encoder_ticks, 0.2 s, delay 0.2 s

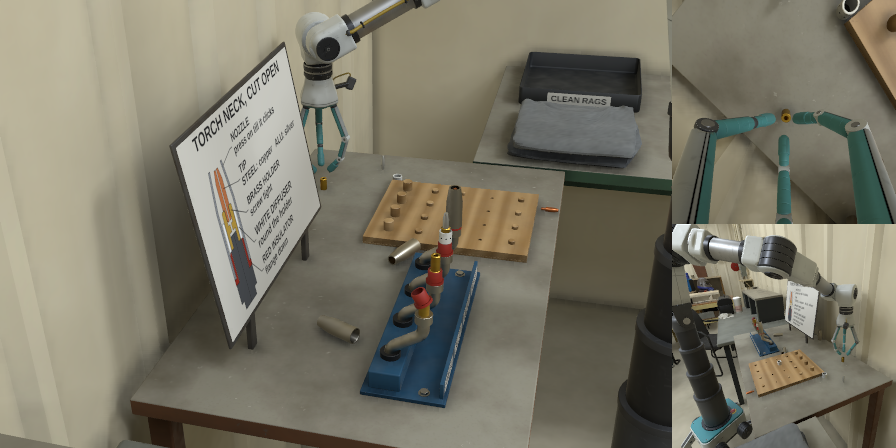R joints 51 72 -75 72 85 -65 -80, 466 -664 56, 0 0 -100, 17 99 0, 26, tips 0 -20 199, 17 10 199, -17 10 200. Torso joints 503. Base. Camera 831 1052 869, -20 -86 -48, -97 24 -2
2631,2863,1190,2868,3014,1308,1135,26,0,-20,199,17,10,199,-17,10,200,503,0,0,2048

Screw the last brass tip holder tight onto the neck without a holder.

2607,2838,1186,2836,3013,1339,1127,18,0,-15,198,12,7,197,-11,7,198,503,0,0,2048
